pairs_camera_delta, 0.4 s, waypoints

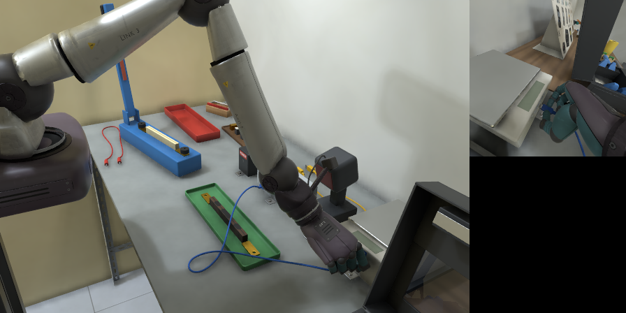R 231 217 784, 36 72 59, 53 36 -77, 1, tips 19 35 106, 18 59 108, 6 45 62, -10 42 56, -22 41 51. Base. Camera 583, 0 -89 -46

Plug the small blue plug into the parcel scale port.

position x=+4 y=-1 z=+2 rotation rx=+0.0 ry=+0.0 rz=-0.1 grip=-1 thumb thumb_x=+2 thumb_y=+22 thumb_z=-17 index index_x=+6 index_y=-23 index_z=-17 middle middle_x=+0 middle_y=-1 middle_z=+1 ring ring_x=+0 ring_y=+0 ring_z=+0 little little_x=+1 little_y=-1 little_z=+1 | base forward=+0 left=+0 turn_left=+0.0
